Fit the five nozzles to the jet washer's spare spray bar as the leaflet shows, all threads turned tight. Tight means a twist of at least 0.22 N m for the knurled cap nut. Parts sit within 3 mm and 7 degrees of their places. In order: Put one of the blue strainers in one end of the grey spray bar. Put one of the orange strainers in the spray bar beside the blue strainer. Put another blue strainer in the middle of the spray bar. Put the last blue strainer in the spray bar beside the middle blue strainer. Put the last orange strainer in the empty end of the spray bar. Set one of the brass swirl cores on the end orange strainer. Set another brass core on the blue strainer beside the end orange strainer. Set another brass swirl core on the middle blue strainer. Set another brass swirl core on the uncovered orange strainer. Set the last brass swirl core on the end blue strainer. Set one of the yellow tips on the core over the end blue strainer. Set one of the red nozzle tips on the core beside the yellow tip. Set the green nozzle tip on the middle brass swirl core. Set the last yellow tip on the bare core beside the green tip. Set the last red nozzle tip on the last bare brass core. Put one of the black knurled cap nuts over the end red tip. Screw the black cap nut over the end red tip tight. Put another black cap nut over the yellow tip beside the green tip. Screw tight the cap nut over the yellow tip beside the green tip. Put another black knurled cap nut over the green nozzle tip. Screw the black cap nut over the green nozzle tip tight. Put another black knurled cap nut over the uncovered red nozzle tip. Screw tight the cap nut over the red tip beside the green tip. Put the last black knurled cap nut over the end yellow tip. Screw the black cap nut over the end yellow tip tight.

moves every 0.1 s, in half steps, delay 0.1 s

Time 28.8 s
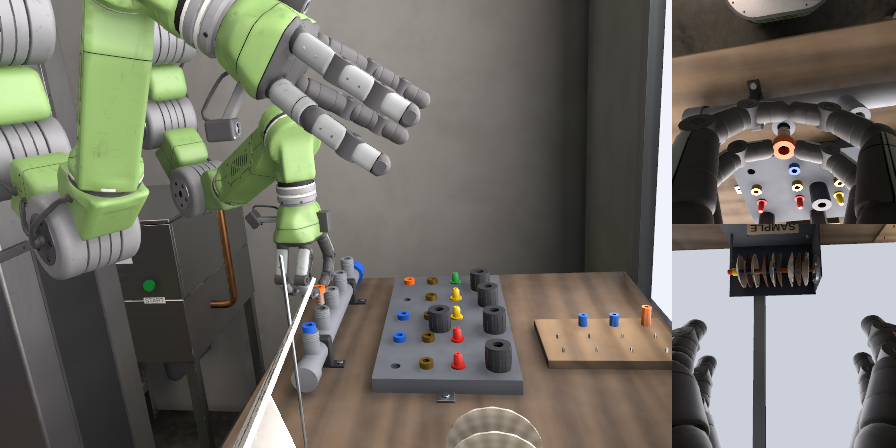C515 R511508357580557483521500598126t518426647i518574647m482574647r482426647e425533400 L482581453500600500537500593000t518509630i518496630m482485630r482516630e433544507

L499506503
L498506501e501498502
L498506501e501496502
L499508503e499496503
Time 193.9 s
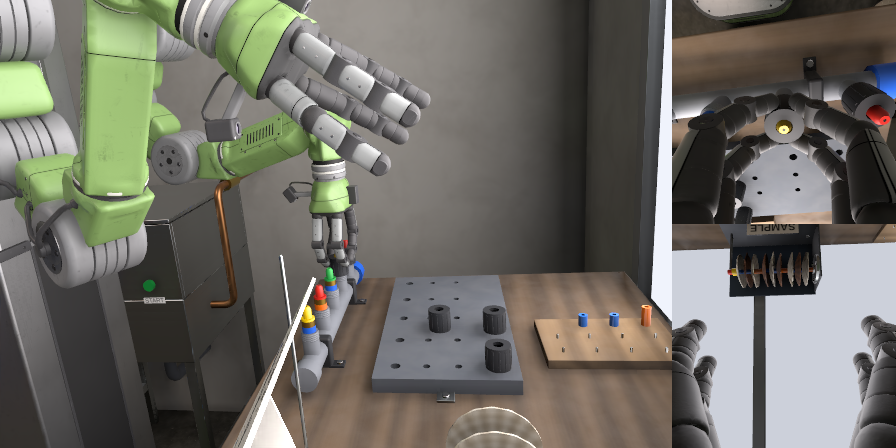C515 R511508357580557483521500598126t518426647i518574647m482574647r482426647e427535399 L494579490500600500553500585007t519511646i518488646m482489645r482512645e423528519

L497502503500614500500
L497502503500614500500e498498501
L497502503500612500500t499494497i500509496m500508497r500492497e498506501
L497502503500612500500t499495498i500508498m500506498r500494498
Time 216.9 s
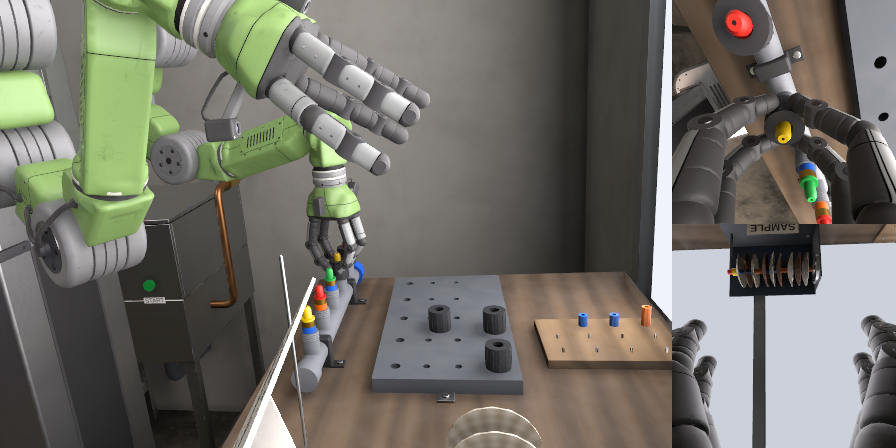C515 R511508357580557483521500598126t518426647i518574647m482574647r482426647e427534399 L493582490499600500571501430006t520510645i518488645m482491644r482511645e423529519

Re498500501 L501496502499616498500m500510495r500487494e502502499
L503496501499596498500t497496498i500515494m500507496r500488495
L504496499499572498500t496500500i500513495m500501498r500492497
L504494499499542498500t495505501i500510496m500495501r500495498
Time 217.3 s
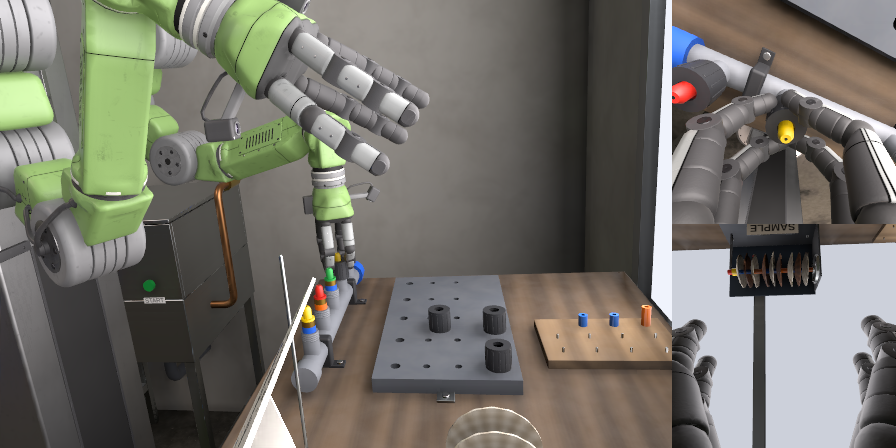C515 R511508358580557483521500598126t518426647i518574647m482574647r482426647e427534399 L493582490499600500507500400001t524503642i518486646m482500642r482510645e423529519

Lt495508503i500507498m500491503r500497499
Lt494510504i500505499m500489504r500498500
Lt494511504i500504499m500487504r500499500
Lt495511504i500504499r500499500
Lt495514504i500500499m500483505r500502500
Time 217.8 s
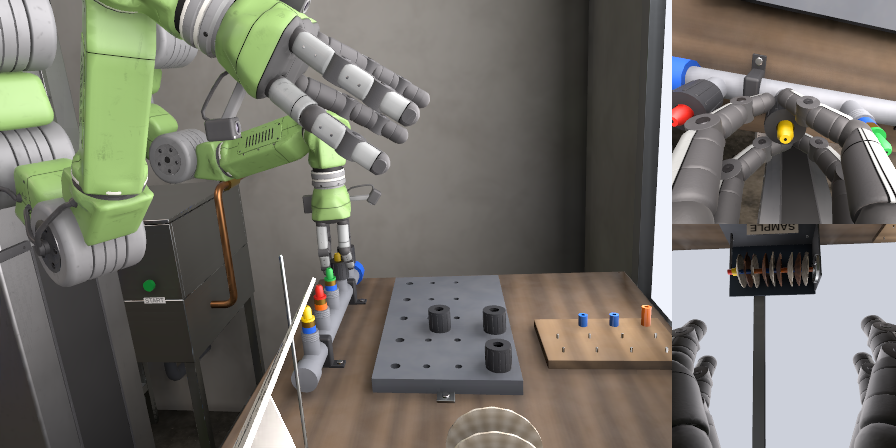C515 R511508358580557483521500598126t518426647i518574647m482574647r482426647e427534399 L493582490499600500496500400002t524502642i518484647m482501641r482514646e422529519

Lt495520505i500493500m500476506r500509501
Lt495524505i500488500m500471505r500514500
Lt495524505i500488500m500468505r500512500
L506488504t496522502m500467505
L501486504t498508500i500497500
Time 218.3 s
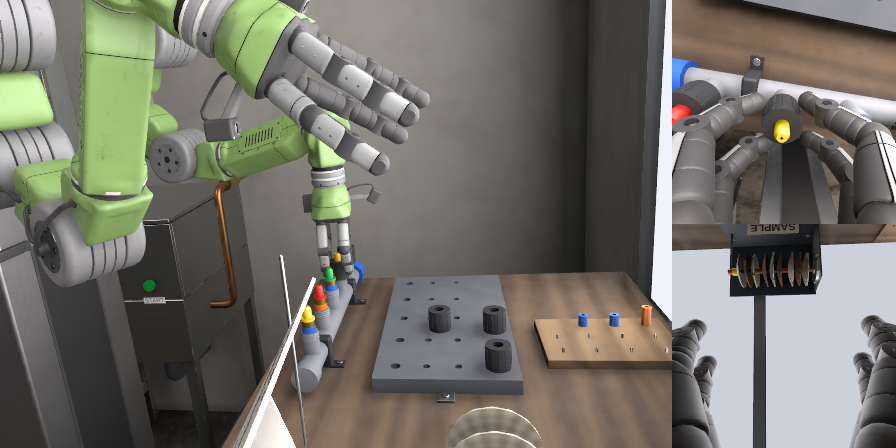C515 R511508357580557483521500598126t518426647i518574647m482574647r482426647e427534399 L494581489500600500494500400036t519525647i518473646m482476646r482527647e423528519

L497474503t499501500m500497500
L498464501500496500500m500504500
L507462491500472500500
L518468480500444500500
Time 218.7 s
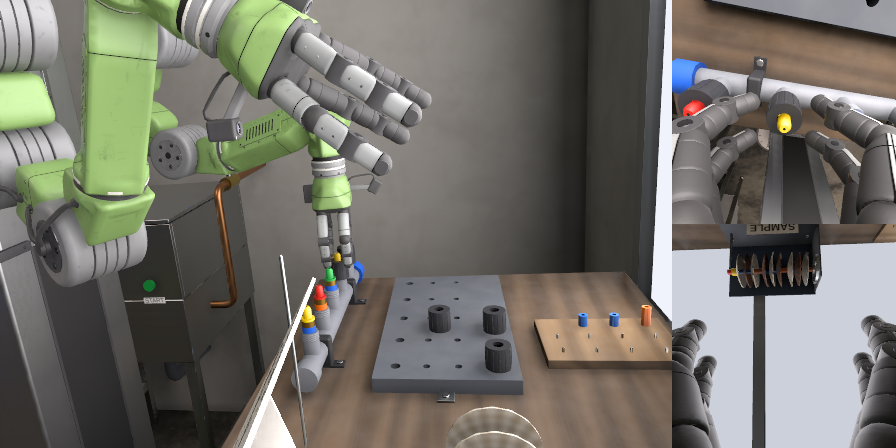C515 R511508358580557483521500598126t518426647i518574647m482574647r482426647e427534399 L494576490500600500498500400042t518529647i518471646m482469647r482528647e424526518

L536476465500416500500m500502500
L550482452500396500500
L563488441500386500500
L569494434500384500500
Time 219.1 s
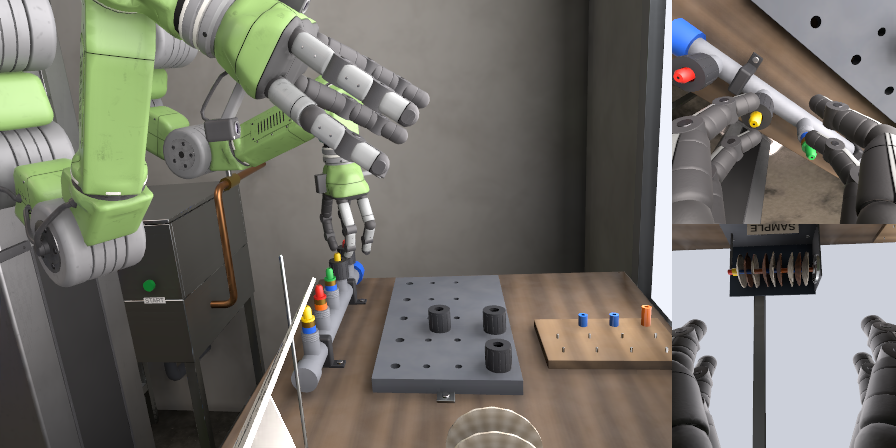C515 R511508357580557483521500598126t518426647i518574647m482574647r482426647e427534399 L503571481500600501559500419041t518529647i518471646m482471647r482528647e437528511

L572500431500386500500
L572506431499386498500
L570516432499386496500
L567526435499384496500
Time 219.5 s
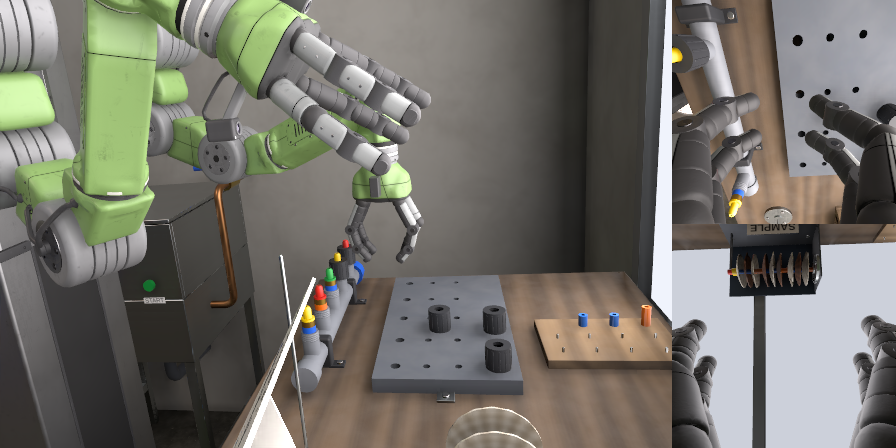C515 R511508357580557483521500598126t518426647i518574647m482574647r482426647e427534399 L516572468499600501598501480041t518529647i518471646m482472647r482528647e451529503

L559534443499386498500
L550540452497386499500
L533544468499386496500
L519542482499388496500
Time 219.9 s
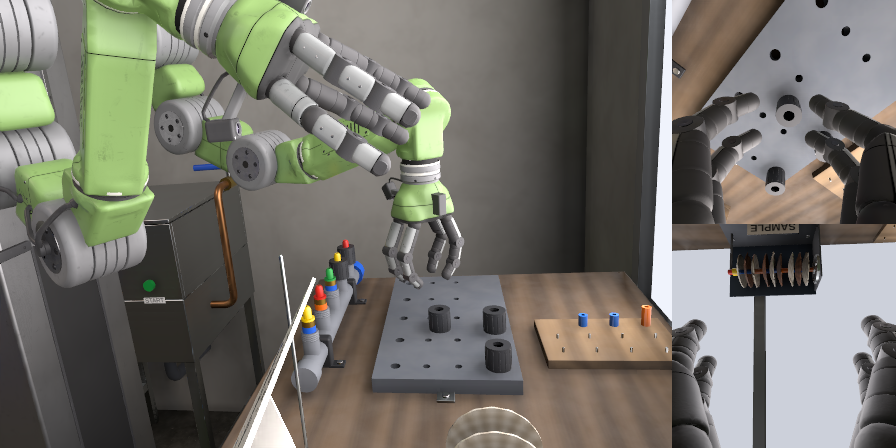C515 R511509357580557483521500598126t518426647i518574647m482574647r482426647e427534399 L531580454498600501573501568041t518529647i518471646m482472647r482528647e466532492

L506532493499408496500
L500520500497434499500
L499510503497464499500
hold
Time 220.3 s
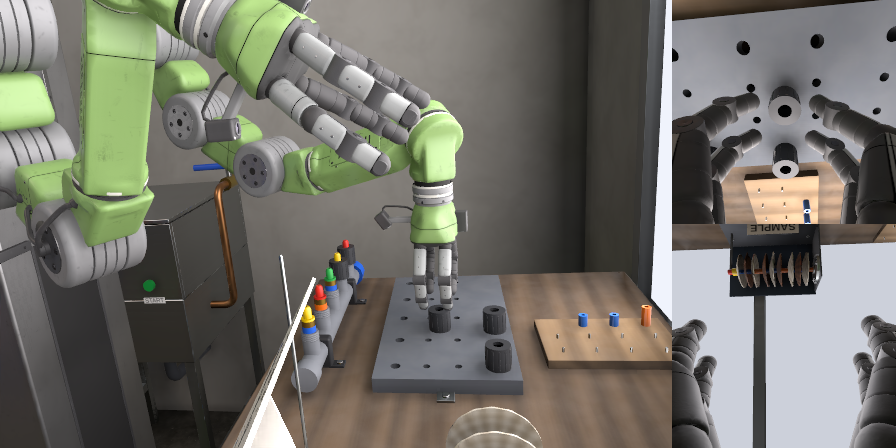C515 R511508357580557483521500598126t518426647i518574647m482574647r482426647e427534399 L532586452499600500522500597041t518529647i518471646m482472647r482528647e467534492

hold
L499500503500500500500
hold
L496500501t500497500i500502500m500503500r500497500
L496510501t500492500i500508500m500508500r500492500
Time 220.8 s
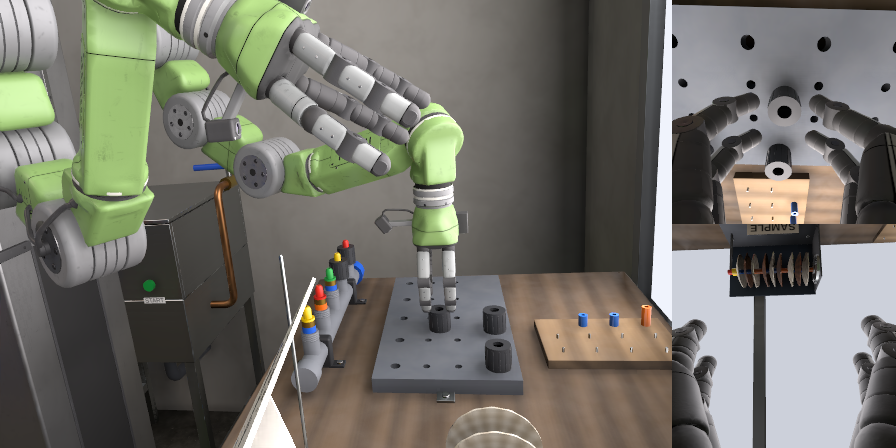C515 R511509357580557483521500598126t518426647i518574647m482574647r482426647e427534399 L533586452500600500520500598041t518528647i518471646m482472647r482528647e467534492

L497522503t500488500i500512500m500512500r500488500
L499526503t500488500i500512500m500512500r500488500
L499524503t500499500i500502500m500502500r500498500
L499516503t500494498i500509497m500510497r500491497
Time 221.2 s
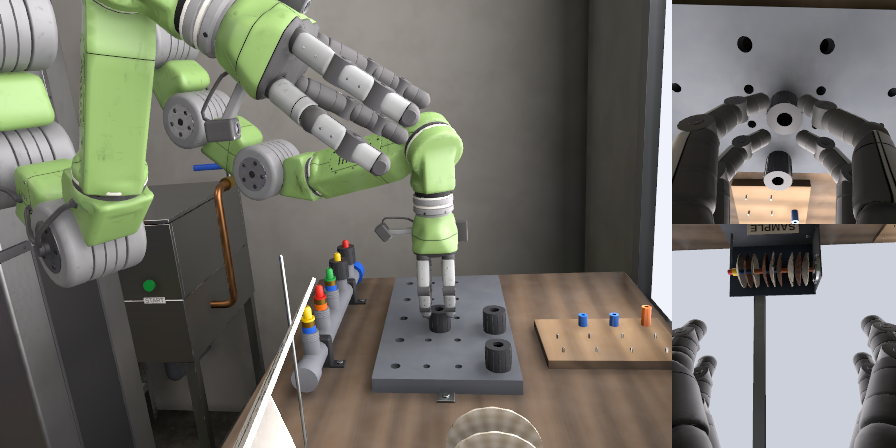C515 R511508357580557483521500598126t518426647i518574647m482574647r482426647e427534399 L532590452500600500520500598019t518517647i518482647m482482647r482518647e467535492

L499510503t500486494i500519492m500520492r500481492
Lt500479491i500528487m500528486r500472486
Li500525487m500526486r500475487
L497500503t500483492i500524488m500524487
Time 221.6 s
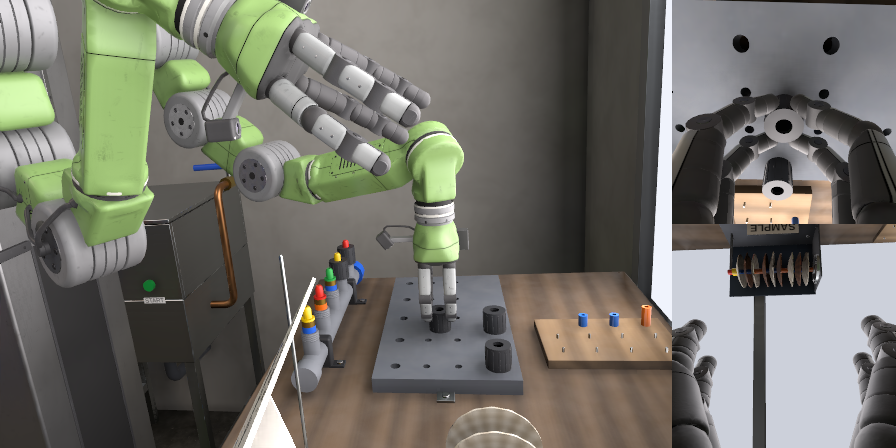C515 R511508357580557483521500598126t518426647i518574647m482574647r482426647e427534399 L532593452500600500520500598007t519511645i518489644m482489645r482511645e467536492

Lt500484493i500522489m500523489r500477489
Lt499486493m500522489r500478489
Lt499487494i500520490m500521490r500479490
Lt499488495i500519492m500519491r500481491
Lt499489495i500518492m500518492r500482492
Lt499490495i500517492m500517492r500483492
Li500516493m500516493r500484493
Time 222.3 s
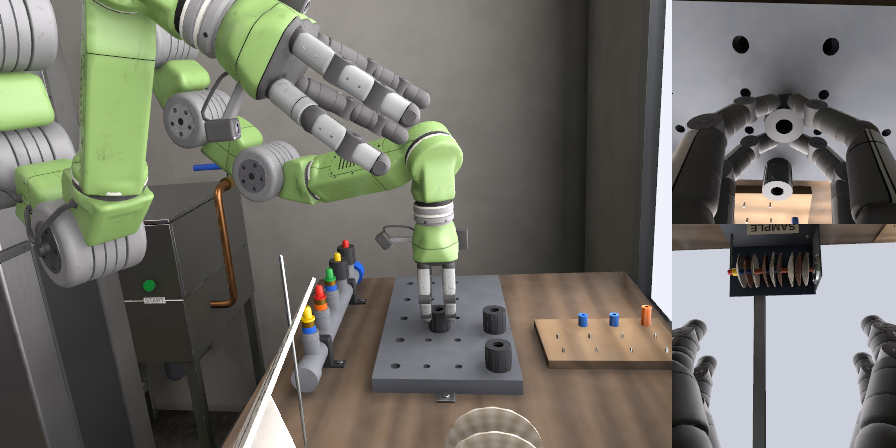C515 R511508357580557483521500598126t518426647i518574647m482574647r482426647e427534399 L532593452500600500520500598006t519510645i518489645m482489645r482511645e466536492

Lt499491495i500515493
Lm500515493r500485493
L499494503t499491496
L499488503t499490496i500516493m500517493r500483493
L498478501t499489495i500517492m500518492r500482492
L496466501500496500500
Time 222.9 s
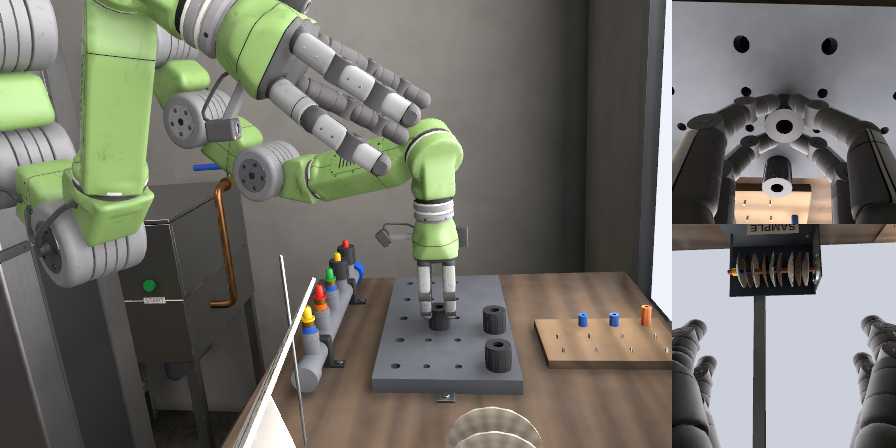C515 R511509357580557483521500598126t518426647i518574647m482574647r482426647e427534399 L532591452500600500520500598006t519511645i518489645m482489645r482511645e466536492

L495452504500480500500
L488444507500460500500i500516493m500516492r500483492
L469436514500440500500
L447434523500426500500
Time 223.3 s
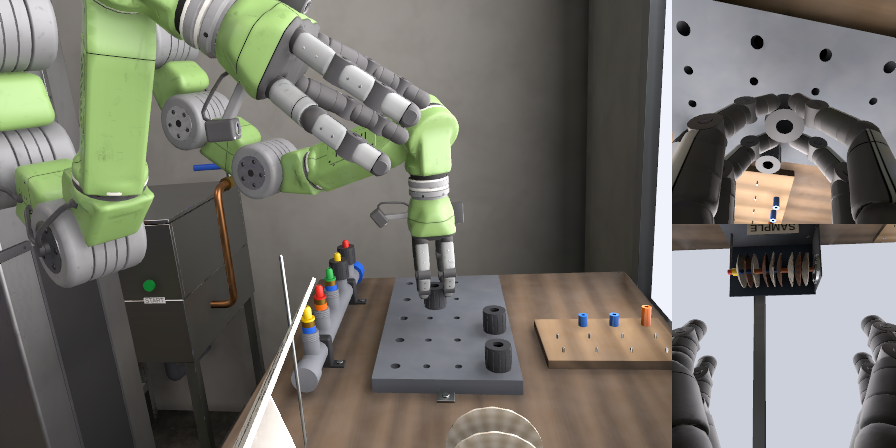C515 R511509357580557483521500598126t518426647i518574647m482574647r482426647e427534399 L529579454500600500493500600006t519511645i518489645m482489645r482511645e465535493

L425440534500420500500t499490496m500516493r500484493
L410450539501420502500
L403462542501420502500
L402474545501418502500i500515494m500515493
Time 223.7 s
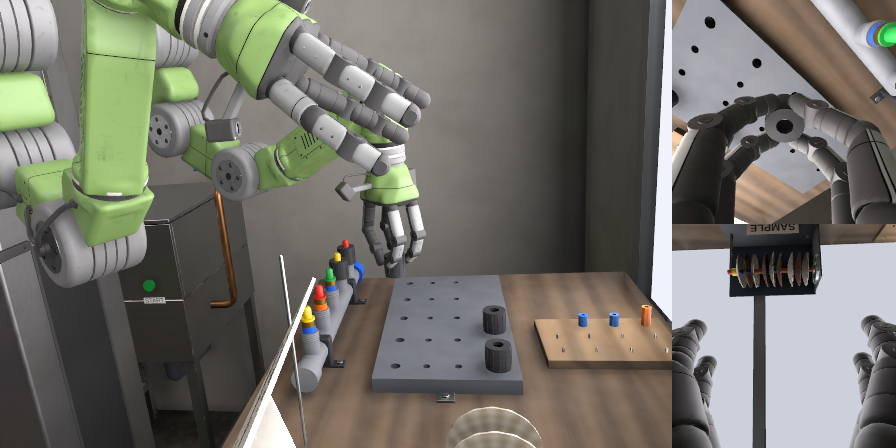C515 R511508357580557483521500598126t518426647i518574647m482574647r482426647e427534399 L512569461501600499439501579006t519511645i518489645m482489645r482512645e451535500

L407484543501418504500
L416492537501418504500t499491496i500514494m500514494r500485494
L433500531501418502500i500513494r500486494
L449504524501422502500m500513494
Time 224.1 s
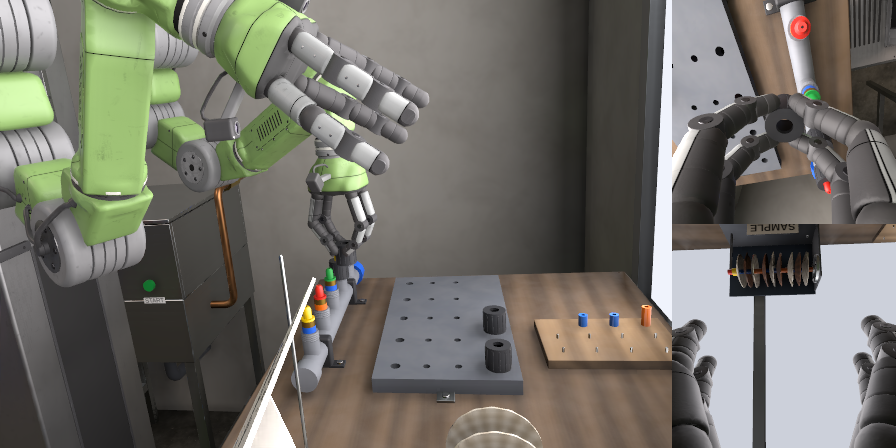C515 R511508357580557483521500598126t518426647i518574647m482574647r482426647e427534399 L494566469501600500405501531006t519511645i518489645m482489645r482512645e435532510

L467504515501436502500t499492496
L480504510501454502500
L491502506501474502500
hold
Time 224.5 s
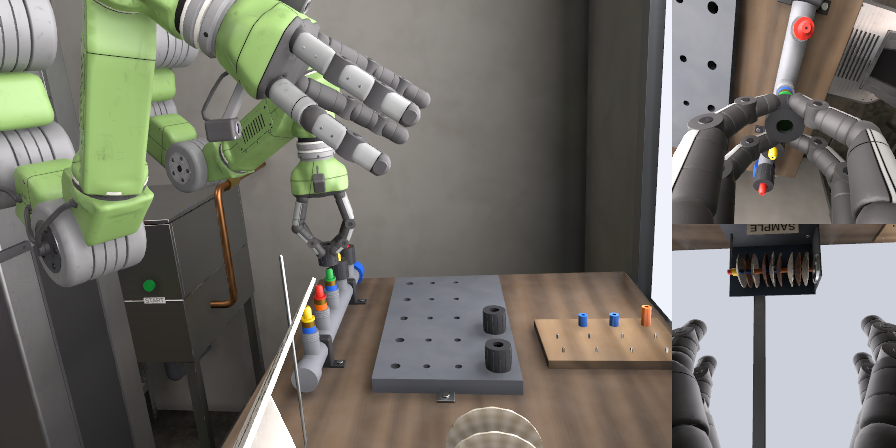C515 R511508357580557483521500598126t518426647i518574647m482574647r482426647e427534399 L490567471500600500400500495006t519511645i518489645m482489645r482512645e431533512

L498500501t499490496i500514494m500515493r500485493
hold
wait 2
L499504503
L499510503t499491496i500513494m500514494
